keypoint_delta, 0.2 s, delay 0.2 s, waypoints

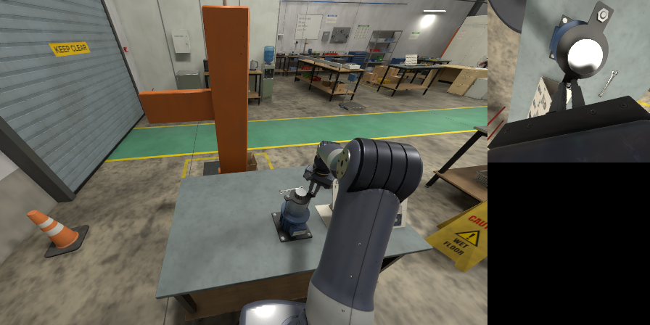R 315 559 503, 0 100 1, -75 0 66, 12. Base. Camera 1580, 0 61 79, 100 0 0

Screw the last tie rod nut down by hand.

R499501498475500501526500498 B500501500
